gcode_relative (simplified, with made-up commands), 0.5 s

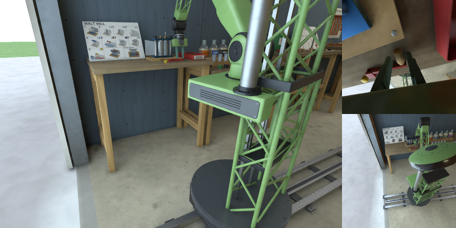R 752 -251 816, -16 5 -99, -32 -95 0, 35. Base. Camera -367 773 1018, 70 -59 -40, -64 -77 1

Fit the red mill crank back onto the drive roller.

G91 G1 X-0.5 Y0.0 Z-11.2 A0.5 B1.2 C0.6 S34.7
